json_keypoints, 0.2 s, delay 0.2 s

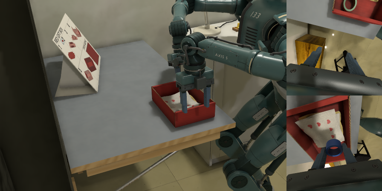R 380 119 887, -12 28 -95, -92 -38 0, 43. L 367 357 920, -3 7 -100, -92 -38 0, 69. Base. Camera 465 1287 1488, 7 -87 -49, -100 -4 -7
{"right": {"points": [393.7, 84.6, 1000.8, 409.1, 130.8, 886.6, 350.5, 106.5, 886.5]}, "left": {"points": [371.1, 349.0, 1040.1, 326.3, 340.1, 920.5, 408.6, 374.2, 920.3]}, "base": [0.0, 0.0, 0.000]}

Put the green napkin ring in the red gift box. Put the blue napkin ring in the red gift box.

{"right": {"points": [364.9, 145.5, 995.0, 379.1, 191.5, 881.0, 323.2, 168.4, 880.8]}, "left": {"points": [354.7, 408.5, 1051.5, 312.9, 392.1, 931.7, 395.3, 426.1, 931.4]}, "base": [0.2, 0.0, 0.000]}
